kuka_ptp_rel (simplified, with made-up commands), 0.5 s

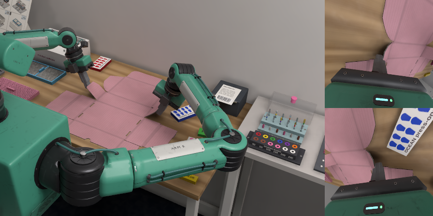R joints 82 43 -82 92 99 -77 47, 636 -167 41, -1 37 -93, 0 -93 -37, 0. L joints 86 43 -86 92 101 -74 47, 638 168 42, 0 -37 -93, 0 -93 37, 0. Torso joints 497. Base. Camera -449 -711 993, 71 35 -61, 47 -88 4

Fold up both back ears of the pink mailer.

R: PTP_REL {A1 2.72, A2 -6.65, A3 -0.91, A4 -0.62, A5 -2.79, A6 -2.78, A7 6.91}
L: PTP_REL {A1 2.65, A2 -6.99, A3 -0.77, A4 -1.06, A5 -2.53, A6 -3.13, A7 6.95}
